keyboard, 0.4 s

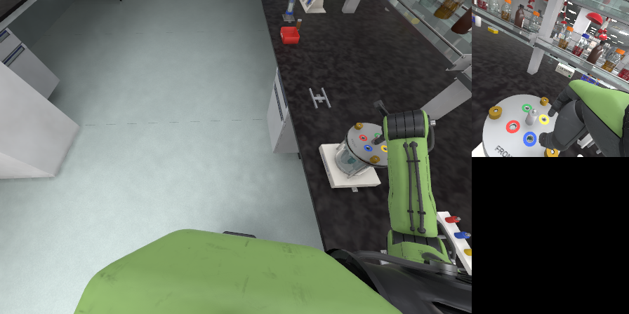R 508 493 340, 10 97 23, 97 -14 19, 20, tips 15 22 124, 16 71 125, 6 44 74, -10 40 66. Base. Camera 1589, 0 87 49, 100 0 0

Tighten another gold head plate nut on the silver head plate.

> a2 r1 w21 k7 q13 l5
